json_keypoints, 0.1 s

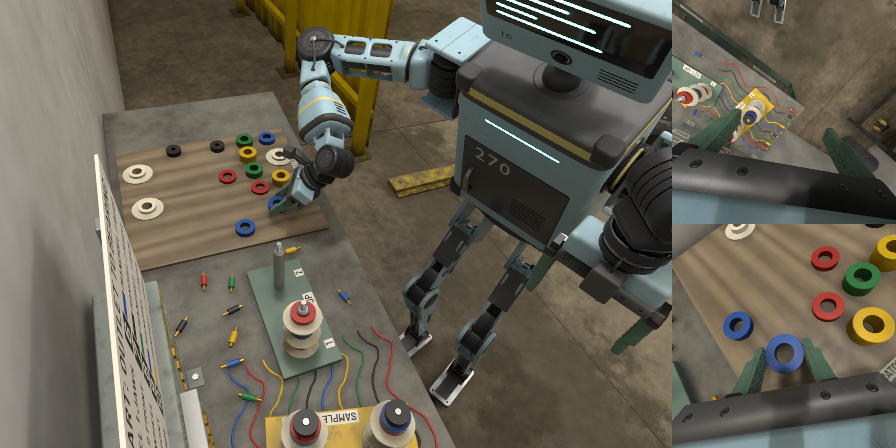R 434 -415 871, 41 -49 -77, -78 -63 -1, 48. L 506 268 1259, 0 0 -100, 0 100 0, 110. Base. Camera 985 259 1755, -51 -44 -74, -72 69 9
{"right": {"points": [385.4, -355.6, 963.5, 460.6, -393.8, 871.7, 407.6, -436.3, 871.0]}, "left": {"points": [506.2, 267.9, 1379.1, 506.5, 332.8, 1259.0, 506.4, 202.8, 1259.2]}, "base": [0.0, 0.0, 0.000]}

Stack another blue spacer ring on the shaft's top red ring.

{"right": {"points": [393.7, -319.2, 992.5, 468.7, -353.4, 900.6, 427.1, -393.9, 900.1]}, "left": {"points": [506.1, 268.3, 1379.2, 506.4, 333.1, 1259.1, 506.3, 203.1, 1259.3]}}
